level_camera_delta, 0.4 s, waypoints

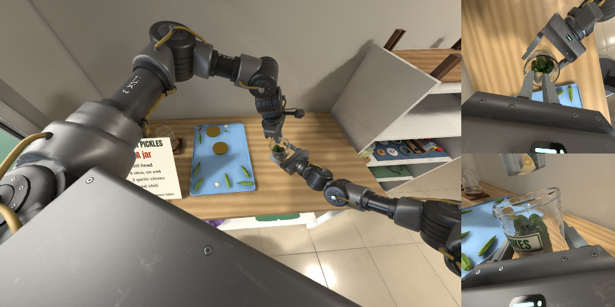R 228 575 443, -52 22 82, 74 -36 57, 83. L 200 477 432, 39 92 7, -39 23 -89, 18. Base. Head 26 53. Camera 717, 0 80 59, 100 0 0

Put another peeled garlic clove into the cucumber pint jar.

R500499499500500500487 L504511500501503500497 B500500500
